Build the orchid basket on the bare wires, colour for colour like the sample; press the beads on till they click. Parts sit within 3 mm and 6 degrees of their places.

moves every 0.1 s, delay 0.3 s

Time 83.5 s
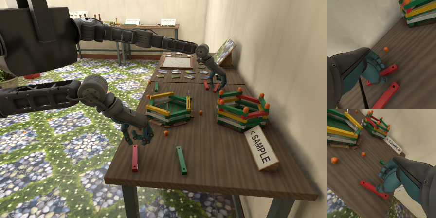C529 R480600387500600500599500512027t515526624i524567625m506568625r490540566e367556376 L581612530500600500408500540027t514475625i523432625m506432625r490460566e474549566

L500500500500500500500
hold
hold
Lt501494500i501505500m500505500
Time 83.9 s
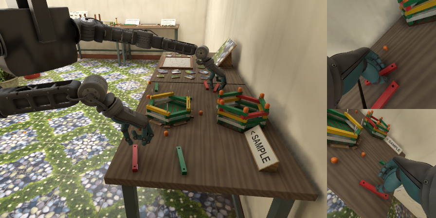C529 R480600387500600500599500512027t515526624i524567625m506568625r490540566e367556376 L581613530501600500409501540027t514475625i523432625m506432625r490460566e474550566

hold
Lt500494500i500505500m500505500
Lt500494500i500506500m500505500
Lt500495500i500506500m500505500
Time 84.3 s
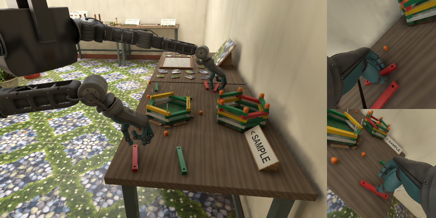C529 R480600387500600500599500512027t515526624i524567625m506568625r490540566e367556376 L581613530500600500408500540026t515474625i523433626m506433625r490460566e474550566

Lt500495500i500506500m500505500
Lt500495498i499502499m500501499
Lt501488496i499504498m500503498r500500498
Lt502482494i498507497m500506497r500500497
